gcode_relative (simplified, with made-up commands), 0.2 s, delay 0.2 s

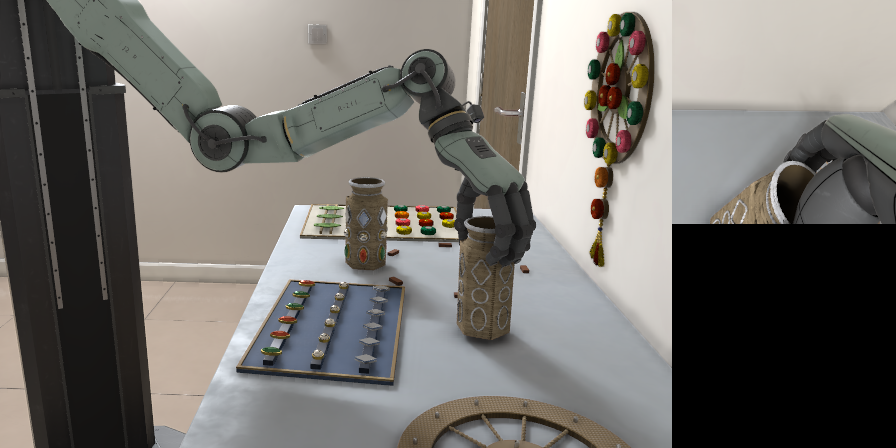R 639 459 142, -1 0 -100, 100 7 -1, 67, tips 20 13 149, 27 99 150, 5 99 150, -16 94 145. Camera 1261 -188 431, -82 50 -29, 52 85 1

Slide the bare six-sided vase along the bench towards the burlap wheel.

G91 G1 X21.2 Y-9.2 Z-0.1 A0.1 B0.3 C-8.1 S52.4
